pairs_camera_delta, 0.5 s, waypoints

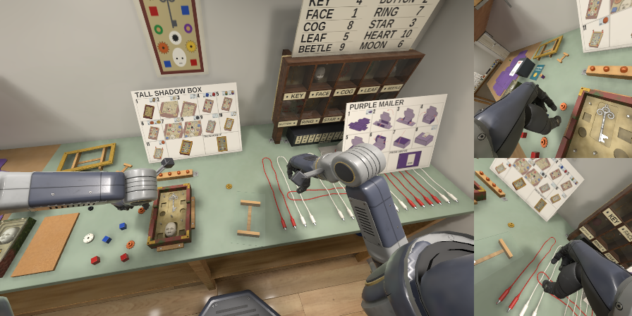R 181 76 573, 0 68 74, -31 -70 64, 24, tips 15 19 124, 15 74 125, 7 43 74, -10 40 66, -21 39 59. L -307 151 594, -3 68 73, 88 37 -31, 4, tips 15 -33 124, 15 -61 126, 6 -43 74, -10 -40 66, -21 -39 59. Base. Camera 617, 0 -68 -74

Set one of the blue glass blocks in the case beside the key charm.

R: position x=+0 y=+0 z=+0 grip=+1 thumb thumb_x=+0 thumb_y=+0 thumb_z=+0 index index_x=+0 index_y=-1 index_z=+0 middle middle_x=+0 middle_y=+0 middle_z=+0 ring ring_x=+0 ring_y=+0 ring_z=+0 little little_x=+0 little_y=+0 little_z=+0 | L: position x=-58 y=+26 z=-23 rotation rx=-0.6 ry=+22.9 rz=+23.0 grip=+1 thumb thumb_x=+0 thumb_y=+0 thumb_z=+0 index index_x=+0 index_y=+0 index_z=+0 middle middle_x=+0 middle_y=-1 middle_z=-1 ring ring_x=+0 ring_y=+0 ring_z=+0 little little_x=+0 little_y=+0 little_z=+0
